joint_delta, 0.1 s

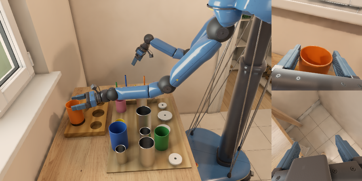R joints 0 21 93 0 -85 8, 659 -215 885, 49 0 -87, -12 -99 -6, 94. L joints 13 31 52 -98 -23 -80, 777 458 922, 82 57 -7, 58 -82 0, 81. Torso joints 644. Base. Camera 95 1162 1587, 33 -77 -55, -93 -36 -5

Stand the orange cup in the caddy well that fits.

L500503488476498526490 B500500500
